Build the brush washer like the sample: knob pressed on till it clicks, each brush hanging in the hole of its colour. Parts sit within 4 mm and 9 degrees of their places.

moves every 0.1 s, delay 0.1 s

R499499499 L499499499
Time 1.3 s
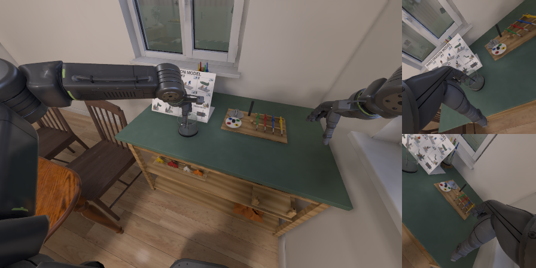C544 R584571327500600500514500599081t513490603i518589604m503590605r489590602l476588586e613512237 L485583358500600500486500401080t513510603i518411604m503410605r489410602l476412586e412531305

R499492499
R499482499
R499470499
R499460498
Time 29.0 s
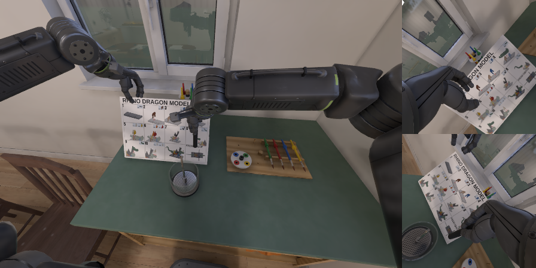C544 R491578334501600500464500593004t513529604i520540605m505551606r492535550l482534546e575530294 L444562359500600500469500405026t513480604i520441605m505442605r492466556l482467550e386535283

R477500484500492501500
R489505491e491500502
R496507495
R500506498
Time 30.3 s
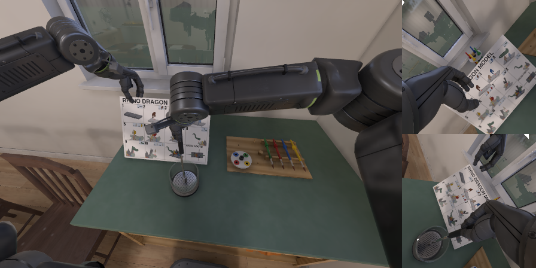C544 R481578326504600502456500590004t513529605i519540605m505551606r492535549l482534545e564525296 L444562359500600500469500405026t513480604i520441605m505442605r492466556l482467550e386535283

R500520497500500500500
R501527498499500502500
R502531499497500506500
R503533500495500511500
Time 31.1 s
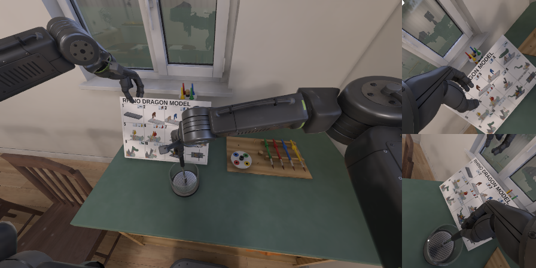C544 R480597325487599493456500590004t513529605i519540605m505551605r492535549l482534545e572542298 L444563359500600500469500405026t513480604i520441605m505442605r492466556l482467550e386535283

R503536500494500513500r500500501
R502540500496500509500t499506498i500499500m500495498
R502536500t499507498e504527501
R501527499
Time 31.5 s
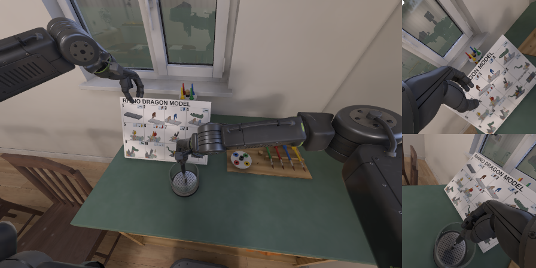C544 R481608325474596487456500590005t512528605i520541605m505550605r492535550l482534545e576552298 L444563359500600500469500405026t513480604i520441605m505442605r492466556l482467550e386536283

R501516499500500501500i499497499m500496499r500500499
hold
Rt500506499m500497499
Rr500500501l501500501
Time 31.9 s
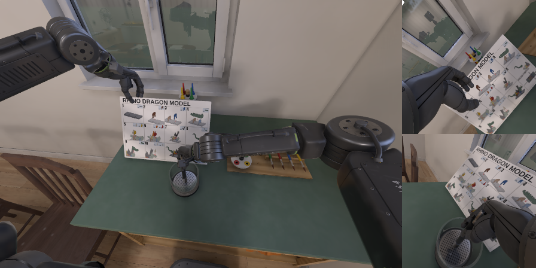C544 R481615326472595486456500590006t512527605i520542605m505550605r492535549l482534545e577556298 L444562359500600500469500405026t513480604i520441605m505442605r492466556l482467550e386535283

hold
Rm500498499
Rt500503499i499499500m500499500
Rt500500499i501500500m500499500r500500499l500500499
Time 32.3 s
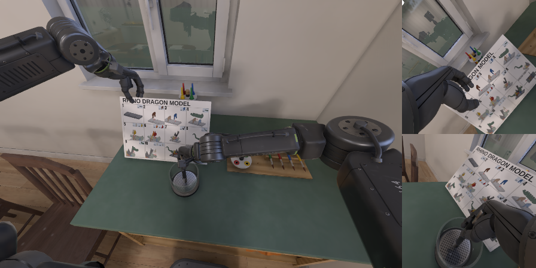C544 R481615326472595486456500590006t512527605i520542605m506550605r492535550l482534545e577556298 L444562359500600500469500405026t513480604i520441605m505442605r492466556l482467550e386535283

Rt500499500i500501500m500501500
Rt500498500i500502500m500502500
Rt500498500i500503501m500503500
Rt500497500i500504501m500503500
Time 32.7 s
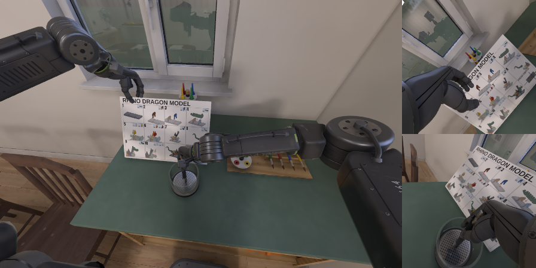C544 R481615326472595486456500590009t513525605i520543606m506552605r492535549l482534545e577556298 L444562359500600500469500405026t513480604i520441605m505442605r492466556l482467550e386535283

R502492498t500494500i500515500m500508500r500500502l500500501
R501480498t500496500i500516498m500505500r500498503l500500503
R501464499t500499500i500514499m500502500l500499502
R500449499t500501499i500504499r500499503l500500501e503465497
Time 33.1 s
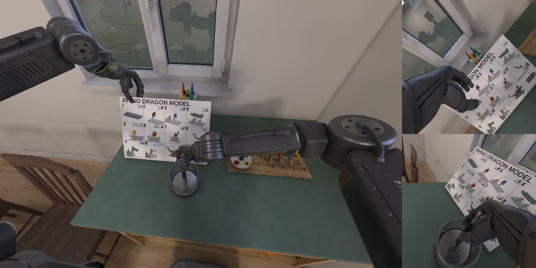C544 R481612325472595486456500590024t513520605i520556605m506558605r492533552l482534546e577553298 L444562359500600500469500405026t513480604i520441605m505442605r492466556l482467550e385535283

R506444501t500498499i500502500m500502500l500500501
R515447503500500499500i500501500m500503500
R530463507501501497500t500497500r500500501l500500501
R545484512502502495500r500501502l500499503
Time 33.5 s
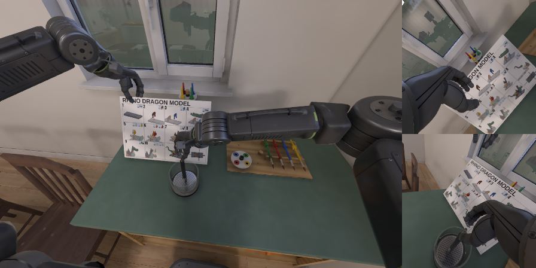C544 R483595326472595486456500590027t513520604i520559605m506559605r492533554l482533547e579543296 L444562359500600500469500405026t513480604i520441605m505442605r492466556l482467550e386535283

R555503516502503494500r500501501
R559515518502503494500e534505482
R559522519503503493500e531505482
R558525519503502493500
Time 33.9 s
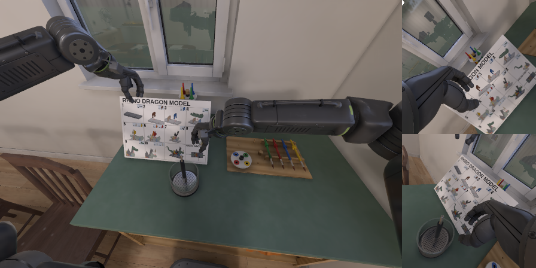C544 R499593331477597489458501591030t513518604i520560605m506560605r492534555l482532550e590541290 L444562359500600500469500405026t513480604i520441605m505442605r492466556l482467550e386535283

R557527520503503493500
R556529520503503493500
R555531521503503493500
R553532521503503493500
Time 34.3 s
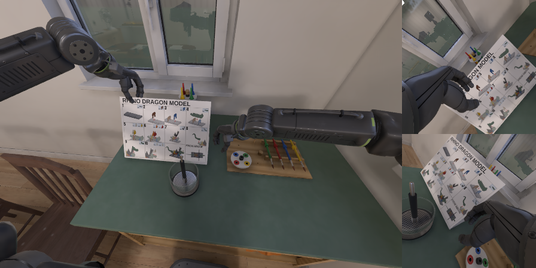C544 R521604340486599493462501592030t513518604i520560605m506560605r492534555l482532550e602547283 L444562359500600500469500405026t513480604i520441605m505442605r492466556l482467550e385535283

R552533521503502493500e511512491
R551534522503502493500
R549534522503503493500
R545533520503503493500
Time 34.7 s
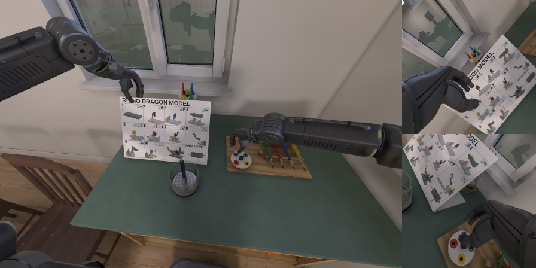C544 R537614346493600496464501593030t513518604i520560605m506560605r492534555l482532550e605550280 L444562359500600500469500405026t513480604i520441605m505442605r492466556l482467550e385535283

R536528516503502495500
R524523511502501496500
R513515506
R505508502
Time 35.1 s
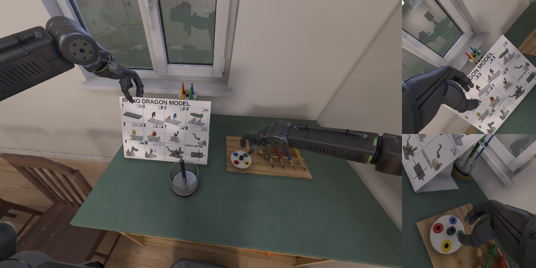C544 R551626353499600499466501594030t513518604i520560605m506560605r492534555l482532550e606555279 L444562359500600500469500405026t513480604i520441605m505442605r492466556l482467550e385535283

hold
hold
hold
R495506497
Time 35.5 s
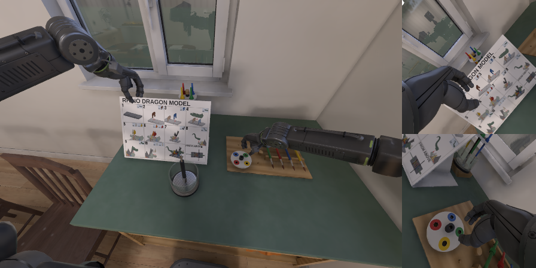C544 R552627354500600500466500594030t513518604i520560605m506560605r492534555l482532550e606555279 L444562359500600500469500405026t513480604i520441605m505442605r492466556l482467550e385535283

R490514495
R487521494
R488524495e491513508
R492523496e493514505
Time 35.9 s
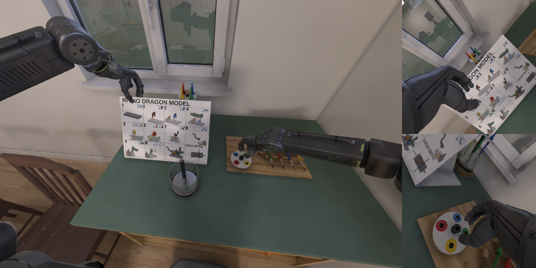C544 R549633352500600499467501594030t513518604i520560605m506560605r492534555l482532550e605559280 L444562359500600500469500405026t513480604i520441605m505442605r492466556l482467550e385535283

R495520497501500500500t500503500i500497500m500497500e494512504
R499513498t500505500i500495500m500495500e496507503
Rt500505500i500495500m500495500
Rt500504500i500494500m500495500
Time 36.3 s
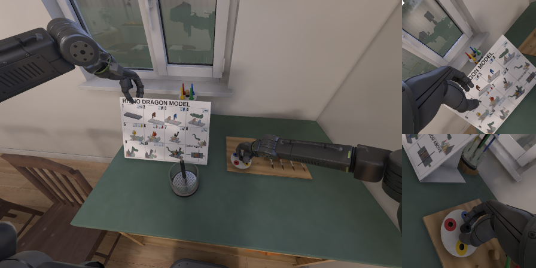C544 R547639352500600500467500594022t513522604i520556605m506556605r492534555l482532550e603562281 L444562359500600500469500405026t513480604i520441605m505442605r492466556l482467550e385535283

Rt500504500i500494500m500495500
Rt500504500i500494500m500495500
Rt500499500i500494500m500499500
Rt500503499i499498499m500498499
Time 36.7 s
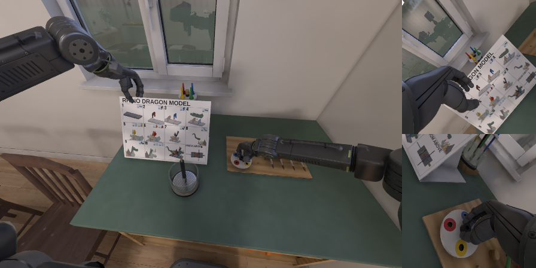C544 R547639352500600500467500594015t513524605i521551606m506553606r492534555l482532550e603562281 L444562359500600500469500405026t513480604i520441605m505442605r492466556l482467550e385535283

R500499499t500508498i499497498m499496498r500500499l501501498
R500492498t501509498r500500497
R500485498t501507499
R500480499m500497499l500500498
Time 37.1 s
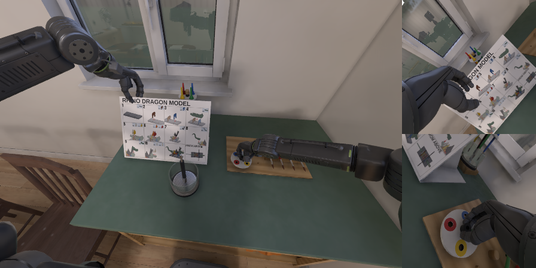C544 R547637352500600500467500594014t513525604i520551605m505552605r492534553l482533548e604561281 L444562359500600500469500405026t513480604i520441605m505442605r492466556l482467550e385535283

R499480499r500500498l500500498
R492479496t500506498r500500498
R483477493r500500498l500500498
R472470490t500507497i499496499m500496498r500501498
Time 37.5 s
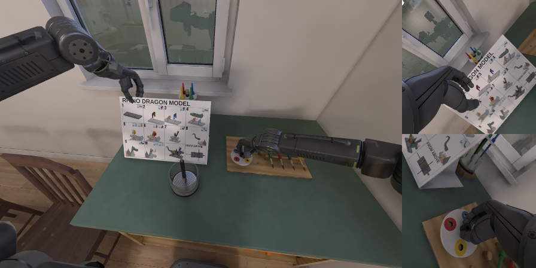C544 R545630351500600500467500594014t513525604i520551605m505552605r492534551l482533546e604557281 L444562359500600500469500405026t513480604i520441605m505442605r492466556l482467550e385535283

R463464487t500508498m500495498l500500498
R458459485r499501498e486480512
R455457485l500501498e481478515
R455457485r500501498e479476515
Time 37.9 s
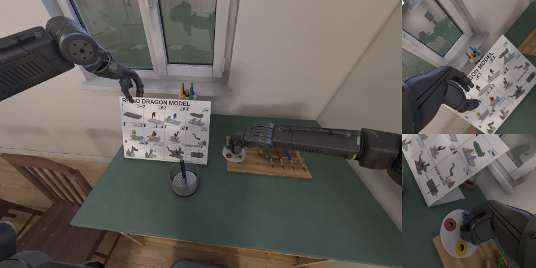C544 R531617347500600500467500594014t513525604i520550605m505552605r491535548l482534544e600552285 L444562359500600500469500405026t513480604i520441605m505442605r492466556l482467550e385535283

R455458485e477478515
R455459484e474477515
R454459484
R453460483
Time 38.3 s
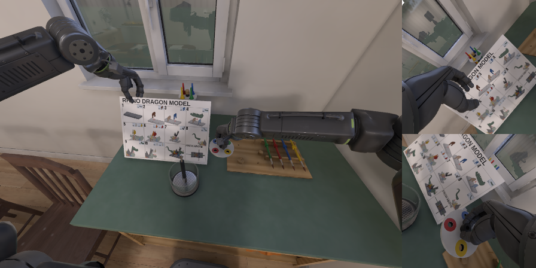C544 R515603342500600500467500594014t513525604i520550605m505552605r492536547l482534543e592543290 L444562359500600500469500405026t513480604i520441605m505442605r492466556l482467550e385535283

R452462483
R450466483500500501500
R448471483e458481513
R450478483
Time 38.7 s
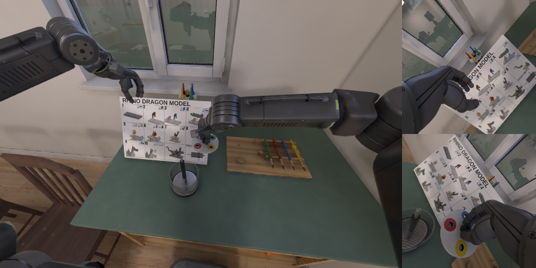C544 R500592338500600500467500594014t513525604i520550605m505552605r492536547l482534543e583538294 L444562359500600500469500405026t513480604i520441605m505442605r492466556l482467550e385535283

R456486485
R468494488
R480499492
R491504495
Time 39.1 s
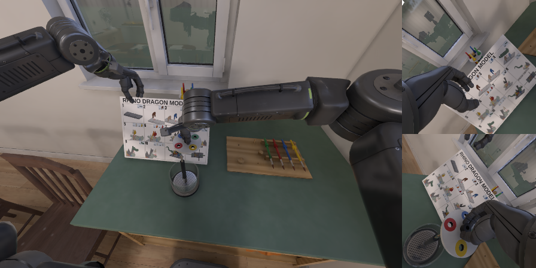C544 R485587333500600500467500594014t513525604i520550605m505552605r492536547l482534543e568534298 L444562359500600500469500405026t513480604i520441605m505442605r492466556l482467550e386535283

R497506498
R500505499
R501503499
hold
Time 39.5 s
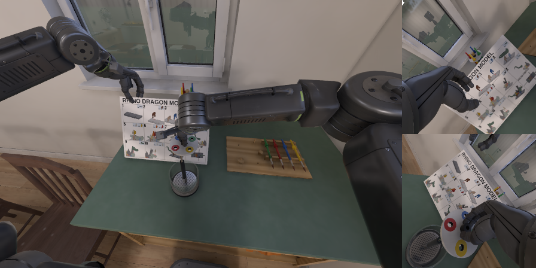C544 R484589333500600500467500594014t513525604i520550605m505552605r492536547l482534543e567535298 L444562359500600500469500405026t513480604i520441605m505442605r492466556l482467550e386535283

hold
hold
R498502490500499499500
R495506482
R493509478500498498500
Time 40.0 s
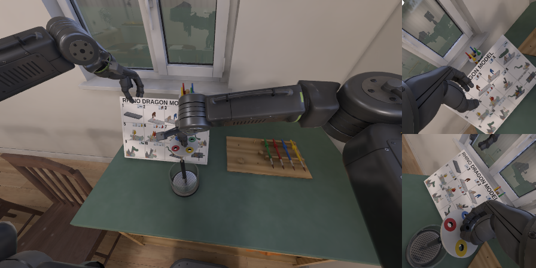C544 R484590332500600500467500594014t512525604i520550605m505552605r492536547l482534543e567535298 L444562359500600500469500405026t513480604i520441605m505442605r492466556l482467550e386535283

R494510481
R497511488
R499512493e496504502
R501516497499500500500e497506502
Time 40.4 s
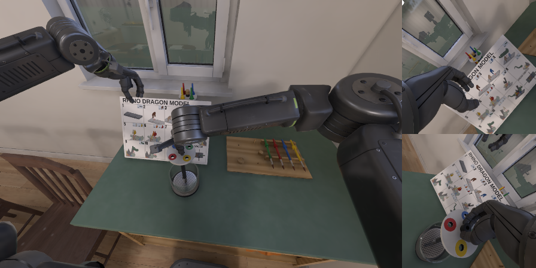C544 R482594326502600500465501594014t512525604i520550605m505552605r492536547l482534543e565537299 L444562359500600500469500405026t513480604i520441605m505442605r492466556l482467550e386535283

R501519498
R501520499
R501518499
R501512499
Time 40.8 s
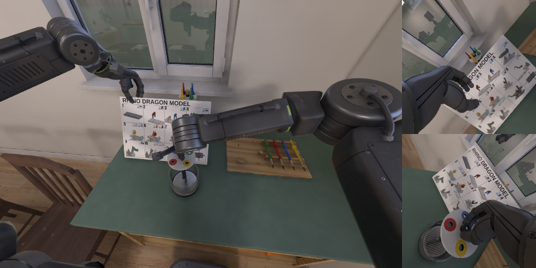C544 R482601326502600499465501594014t513525604i520550605m505552605r492536547l482534543e564540300 L444562359500600500469500405026t513480604i520441605m505442605r492466556l482467550e386535283

hold
hold
R501500498
hold
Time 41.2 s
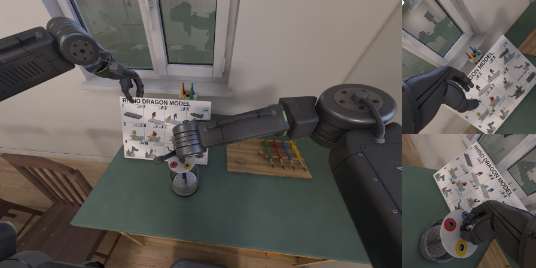C544 R482603326502600499465501594014t512525604i520550605m505552605r492536547l482534543e564541300 L444562359500600500469500405026t513480604i520441605m505442605r492466556l482467550e386535283

hold
R501499499
Rt500507498i499497499m500497499
Rt500502500i500499500m500499500
R501499499501499500500t500499500i500501500m500501500
Rt500499500i500501500m500501500
Rt500498500i500502500m500502500
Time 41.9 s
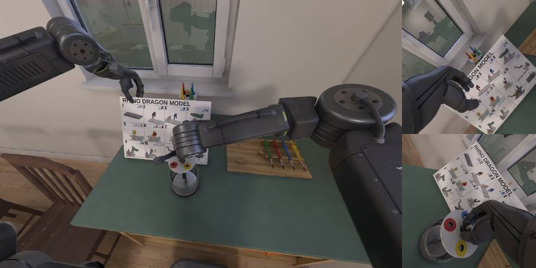C544 R482603326502600499465501594016t512524605i520551605m505553606r492536547l482534543e564541300 L444562359500600500469500405026t513480604i520441605m505442605r492466556l482467550e386535283

R501499499500500500500t500498500i500503500m500503500
R501497499t500495500i500507500m500505500r500500501l500500501
R501486499t500497500m500505500r500499504l500500502
R502473499t500499500i500503500m500502500r500499503l500499502
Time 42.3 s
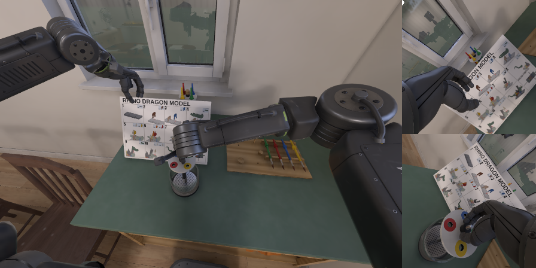C544 R482603326502600500464501593022t512521605i520555605m505556605r492536547l482534543e564541300 L444562359500600500469500405026t513480604i520441605m505442605r492466556l482467550e386535283

R511463503500502500500t500498500i500503500m500503500r500499506l501499505
R524461507500505500500i500503500e518470488
R541472514500509500500e528469484
R554486519500512500500e536479483
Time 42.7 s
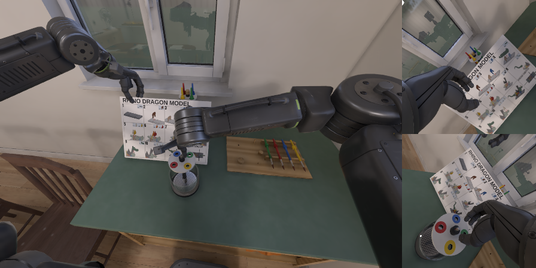C544 R485592327502600500467501594029t512519605i520560605m505560606r492534553l482533548e567535298 L444562359500600500469500405026t513480604i520441605m505442605r492466556l482467550e386535283

R561501522500513500500r500500501l500500501
R563510523500514500500
R563517523500514500500
R561520522501514500500
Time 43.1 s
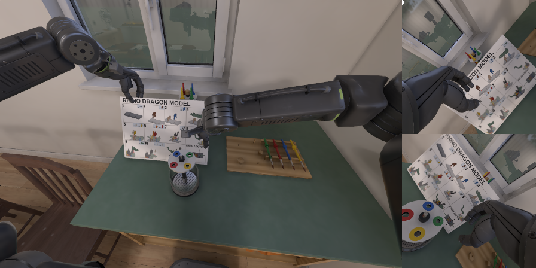C544 R507591335501600499483501599031t512518605i520561605m505561606r492534555l482533550e584532291 L444562359500600500469500405026t513480604i520441605m505442605r492466556l482467550e386535283

R561524521501513500500e533515486
R560526521501513500500
R559528521500514500500
R559529521500514500500
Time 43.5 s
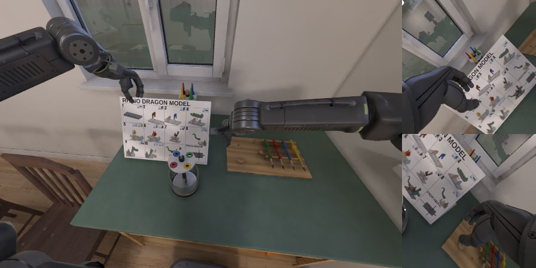C544 R527600343501600500499500600031t512518605i520561605m505561606r492534555l482533550e595538286 L444562359500600500469500405026t513480604i520441605m505442605r492466556l482467550e385535283

R558531520500514500500
R558531520501513500500
R557532519501513500500
R557532520501514499500
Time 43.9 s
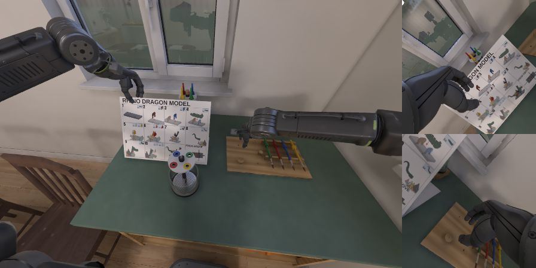C544 R545609350500600499513501599031t512518605i520561605m505561606r492534555l482533550e601544283 L444562359500600500469500405026t513480604i520441605m505442605r492466556l482467550e385536283

R557533519501514499500
R557532519501514500500
R554530518501513500500e504516497
R548527516501511500500
